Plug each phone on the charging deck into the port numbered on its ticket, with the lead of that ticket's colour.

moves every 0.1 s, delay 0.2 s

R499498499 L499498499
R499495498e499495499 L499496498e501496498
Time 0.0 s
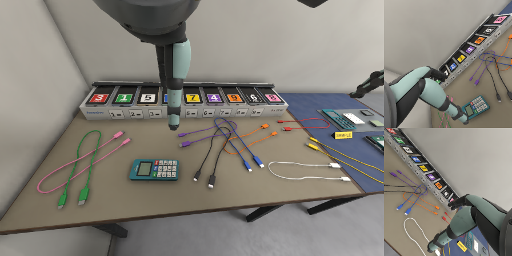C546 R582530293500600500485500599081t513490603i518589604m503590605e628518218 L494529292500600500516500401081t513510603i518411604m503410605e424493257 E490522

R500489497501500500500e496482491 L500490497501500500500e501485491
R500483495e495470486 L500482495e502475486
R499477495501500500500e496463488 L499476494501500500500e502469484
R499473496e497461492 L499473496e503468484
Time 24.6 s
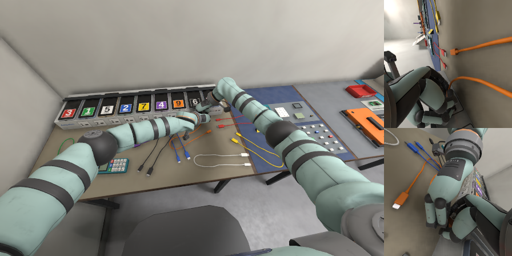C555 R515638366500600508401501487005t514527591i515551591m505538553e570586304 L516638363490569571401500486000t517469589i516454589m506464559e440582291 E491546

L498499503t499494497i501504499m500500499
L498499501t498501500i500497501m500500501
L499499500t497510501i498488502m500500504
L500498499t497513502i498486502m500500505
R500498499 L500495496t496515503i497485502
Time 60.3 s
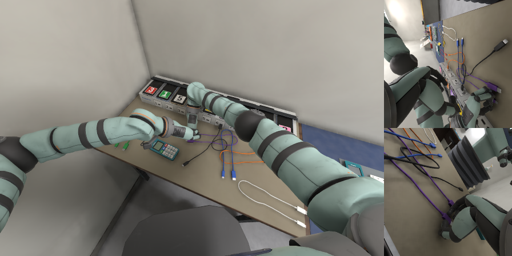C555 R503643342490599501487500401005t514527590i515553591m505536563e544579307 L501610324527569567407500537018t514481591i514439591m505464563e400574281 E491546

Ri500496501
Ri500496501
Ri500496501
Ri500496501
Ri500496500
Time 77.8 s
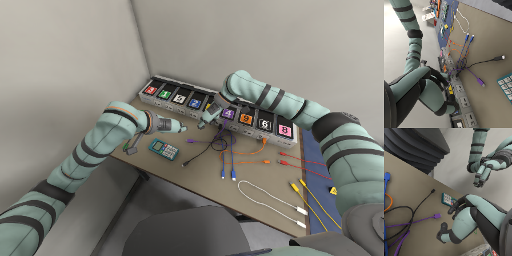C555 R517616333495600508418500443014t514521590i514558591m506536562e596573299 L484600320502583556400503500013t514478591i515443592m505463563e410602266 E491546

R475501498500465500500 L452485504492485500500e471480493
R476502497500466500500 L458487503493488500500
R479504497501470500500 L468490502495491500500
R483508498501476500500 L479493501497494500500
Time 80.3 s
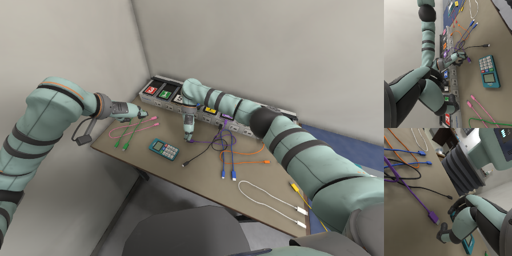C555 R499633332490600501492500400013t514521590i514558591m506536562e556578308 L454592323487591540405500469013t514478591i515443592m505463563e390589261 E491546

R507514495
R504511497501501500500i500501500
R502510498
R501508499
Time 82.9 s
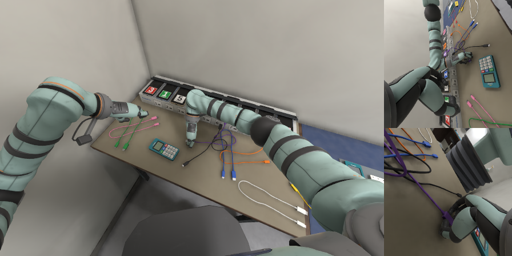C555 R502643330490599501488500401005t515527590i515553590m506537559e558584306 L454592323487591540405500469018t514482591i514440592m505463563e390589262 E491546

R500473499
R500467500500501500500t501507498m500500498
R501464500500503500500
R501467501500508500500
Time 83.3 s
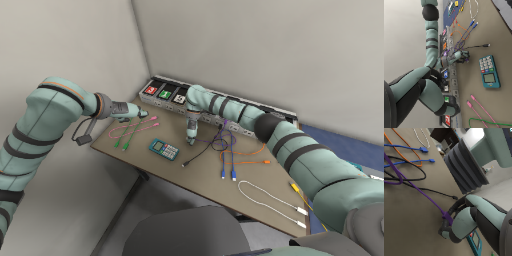C555 R502636330490599502488500401005t515527590i515552591m506537556e560581307 L454592323487591540405500469018t514482591i514440592m505463563e390589261 E491546

R500475503499514500500i501493497m500501498
R499485505499522500500
R499494507500529501500
R500501509500533501500
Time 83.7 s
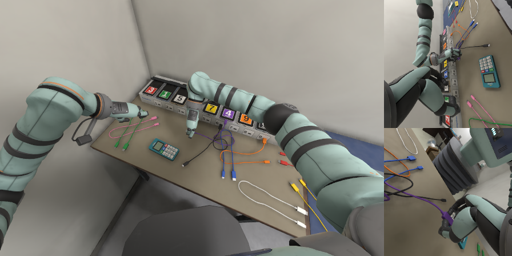C555 R502623331490599503476500403004t515528590i515552591m506537554e566574309 L454592323487591540405500469018t514482591i514440592m505463563e390589261 E491546

R500504509500534500500 L501499499
R499505509500535500500 L505502501502503501500
R498505509500535501500 L511507504504507501500
R498504509501535501500 L519514508506512501500
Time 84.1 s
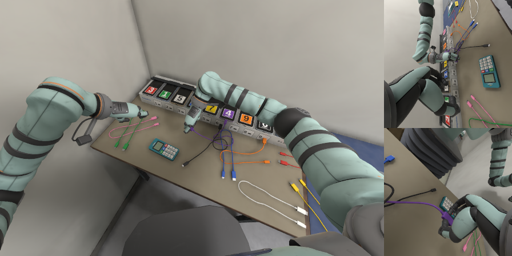C555 R501623335493599507434500425005t515528590i515552591m506538553e574577307 L454592323487591540405500469018t514482591i514440592m505463563e390589261 E491546

R499504509501535500500e516502494 L528521511509517502500e527526503
R499505509500535500500 L535527515511521502500e534530501
R498505509500535501500 L540531518513524500500e536528500
R498505510501533500500 L541533518514525499500e534523501
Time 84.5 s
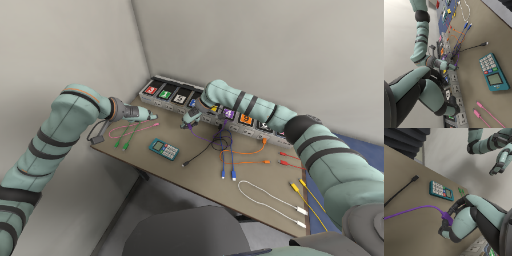C555 R501626340498599510405501469005t515528590i515552591m506538553e582580303 L463598327493587550401500486018t514482591i514440592m505463563e397596262 E491546

R498505511501531500500 L539533519513524498500e533518503
R498506513501526500500 L535531520511520498500
R499508516500519500500 L530529521508515498500
R499509517500512500500 L523526520506509498500
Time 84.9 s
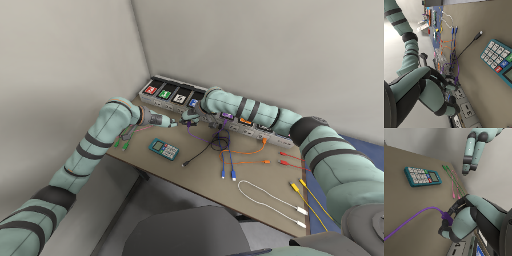C555 R500629345503599511402501519005t515528590i515552591m506538553e585580302 L481613336515576564403500523018t514482591i514440592m505463563e412606263 E491546

R499508517 L516521517503504499500
R499506514 L510515513
R500504509 L506509509
R500502504 L503504504
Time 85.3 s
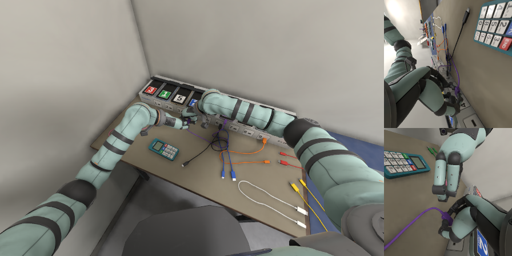C555 R500633352505599510407501538005t515528590i515552591m506538553e581582302 L492625345527570566408500538018t514482591i514440592m505463563e423608266 E491546

L501500501
hold
R500498499
hold
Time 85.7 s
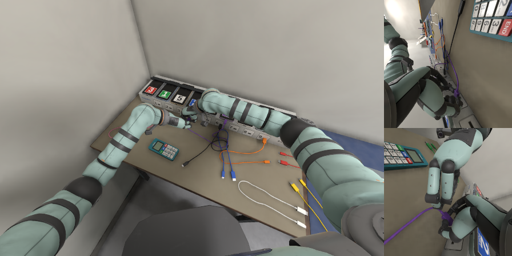C555 R500635355505599510407501538005t515528590i515552591m506538553e579583302 L494628348527570566408500538018t514482591i514440592m505463563e426608268 E491546

hold
hold
R499498499 L499498499
hold
L499498499
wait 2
R505501502499501500500
R510503504
R512504505499500501500 L501499499
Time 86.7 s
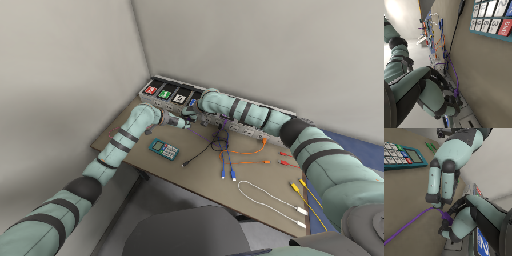C555 R500635356505599510407501538005t515528590i515552591m506538553e579583302 L493628348527570566407500538018t514482591i514440592m505463563e425607268 E491546

R511504506498500501500 L502500500
R507503505 L503500502
R504502504 L504501502
R502501502 L505501503
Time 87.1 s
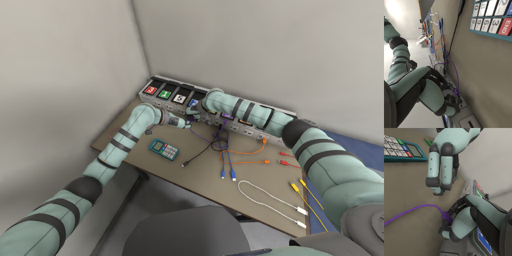C555 R504637358504600508408501538005t515528590i515552591m506538553e581583302 L494628348527570566407500538018t514482591i514440592m505463563e426607268 E491546

R501500501500499500500 L506502503
R500500500500492500500 L506502503
R500499500501489499500 L506502503
R500499500501506499500 L505501503e501494507
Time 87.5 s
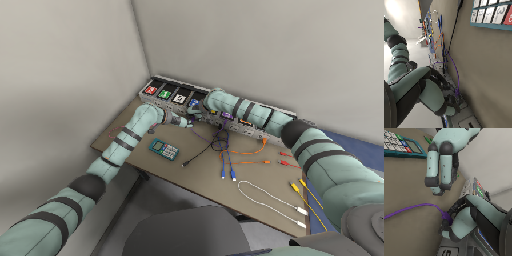C555 R505638360504600507407501538005t515528590i515552591m506538553e580583302 L496629350527570566408500538018t514482591i514440592m505463563e428607269 E491546

R501498500500521500500 L504501503e498493507
R501498500500507501500 L503500502
R501498500500487500500
R501498501500490500500 L501499500
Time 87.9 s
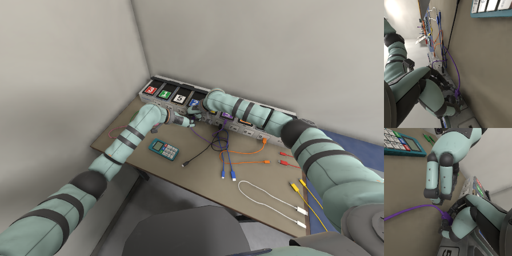C555 R506639360505600507410501544004t515528590i515552591m506538553e580583302 L499631352527570566408500538018t514482591i514440592m505463563e429605271 E491546

R501498501500502500500
R501498501500505500500 L500498499
hold
hold
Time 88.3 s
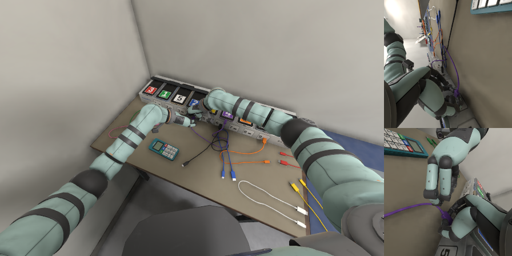C555 R506638360504600507407501537004t516528590i515552591m506538553e580583302 L499631352527570566408500538018t514482591i514440592m505463563e429605272 E491546

hold
Rt499510495i502489494 L504503502t501494500i501506500e501496505
Rt499511495 L509508505t501489500i502511500e503493508
Ri502488494 L510510506t500498499i500502499e509494508
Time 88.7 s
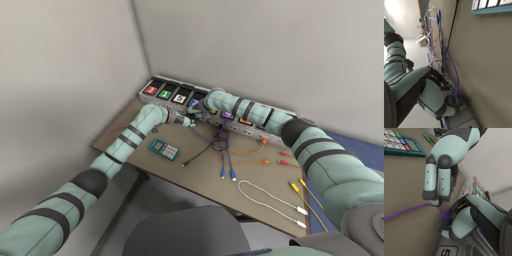C555 R506638361504600507408501539004t516528590i515552591m506538553e580583302 L499631352527570566408500538018t514482591i514440592m505463563e430605272 E491546

R501498500 L510511506t500495498i500504498m500500498e513496506
L507510505t500501500i500504500m500500499
L504507504t500494500i500504500
L501503502t500499501i500504501m500500501
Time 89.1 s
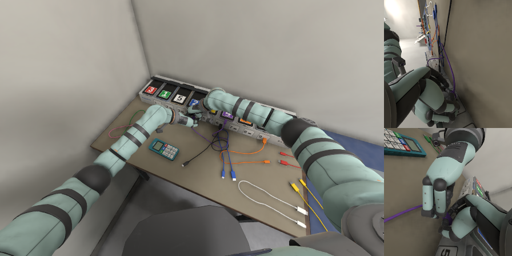C555 R506638361504600507408501539003t516529590i515552591m506538553e580583302 L503636355527570566408500538009t514476590i515446591m505463562e433603275 E491546

Lt500497500
Li500502500
Lt500498500
Lt501498498i501504498
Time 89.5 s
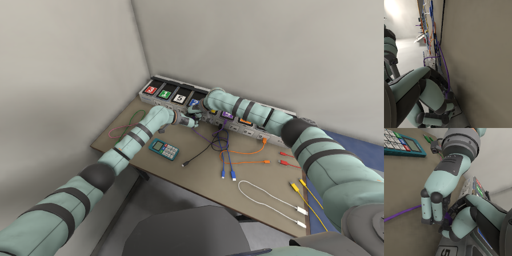C555 R506638360504600507408501539003t515529590i515552591m506538553e580583302 L504638356527570566408500538003t514472591i515451592m505463562e435602276 E491546

Lt501493496i502509496m500500497
L500498500t502489494i503512493
L501498501
L502498502t500500502i499494503m500500502
L503498505t499501502m500500502
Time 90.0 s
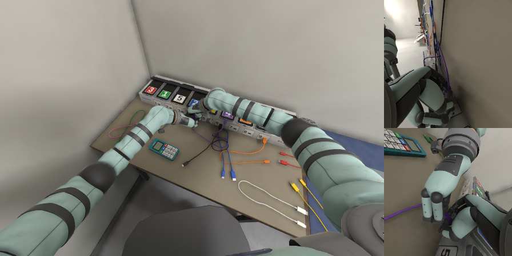C555 R506638360504600507408501539003t515529590i515552591m506538553e580583302 L504638356527570566408500538000t515469589i516456589m505463560e435602276 E491546

L503498507t499501503i498493504
R501499501 L504498508i498494503m500500501
R501499502 L505498510i498494504
R501499503 L505499512t496501502i498493504
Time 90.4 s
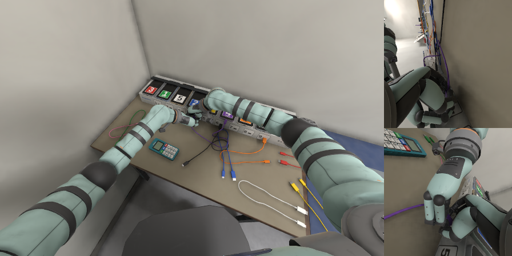C555 R506638361504600507408501539004t515529590i515552592m506538553e580583303 L505638358527570566408500538000t516469590i516454590m505463561e436601277 E491546

R501500503 L505500511t496501501i499495504
R501499502 Lt498497499i500501501m500500499
Lt498493497i501505499m500500497
Rt502510495i502489494 Lt498489495i501509497
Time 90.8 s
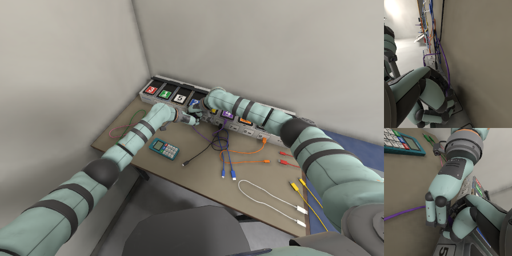C555 R506638363504600507408501539004t513528591i515552591m506538553e580583303 L506638360527570566408500538000t518468590i516453589m505463562e438600279 E491546

Rt502511494i503488493 L502498504m500500497
L501498502t498490495m500500497
Rt502512494 L501498502
hold
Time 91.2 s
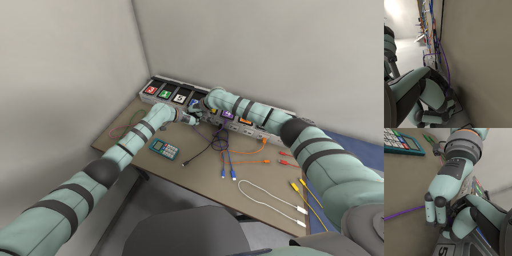C555 R506638362504600507408501539004t514528591i517551592m506538553e579583303 L506638360527570566408500538000t518468589i516453589m506463559e438600279 E491546

Rt501510495i497491494 Lt498492496i501506498m500500497
Rt501509496i497492495 Lt498493496
Rt501508496 Lt498493497i501505499m500500498
Rt502509496 L501499501t498498498i500501500m500500501
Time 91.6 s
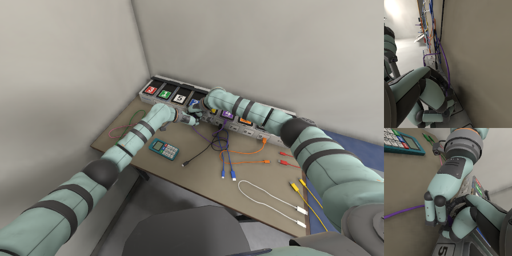C555 R506638362504600507408501539004t515528590i517551591m506538553e580583303 L505638359527570566408500538000t518468589i516453589m506463556e438600278 E491546

Rt502510495i501490494 L501499500500500500500t497507501i499492502m500500505
Rt502512494i501489493 Lt497513502i498487502
L500498499t497514501i498485502m500500503
R500498500 L499495496t496515502i498487502m500500504
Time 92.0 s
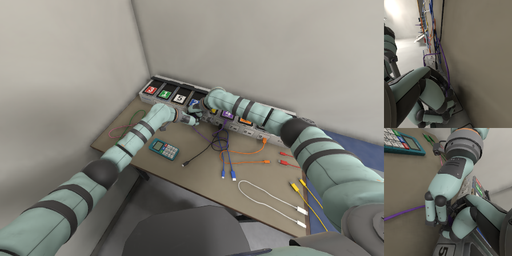C555 R506638362504600507408501538004t514528590i515551591m506538553e580583303 L505638359528570566408500539000t517470589i516451589m506464557e438600278 E491546

R500497499501501500500t502511495 L496492493i499495501
R500497499 L491488488t499502500i500499500e482502496
L487485485i500502500e477501494
L487486486
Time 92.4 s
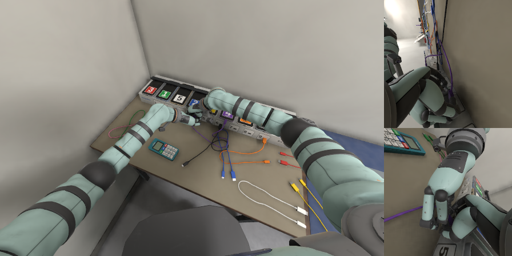C555 R506638361504600508408501539004t514528590i515551591m506538553e580583302 L504636357527570566408500538022t513485591i514438592m506464562e435601276 E491546

L490489489t500498500i500501500
L495494494
L498497498
hold
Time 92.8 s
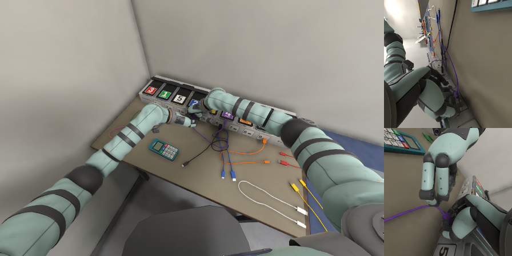C555 R506639362504600508408501539004t514528590i515551591m506538553e580583302 L499631352527570567408500538019t513483591i514439591m506464562e427602274 E491546

hold
Rt502512494 L504502502t500498500i500503500
Rt502513494i502488493 L508507505t501493500i501508500
L510510507t501489500i501512500
L511510507t501490500i501508500
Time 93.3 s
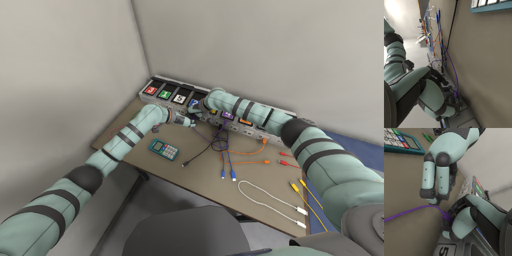C555 R506639362504600508408501539004t514528590i515551591m506538553e580583302 L500632353527570566408500538017t513482591i514440591m506464562e427602274 E491546

L508509506i501505500
L504507505t500505499i500501499
L501503502t500501498i501506497m500500498
Lt500502500i500501500m499500500
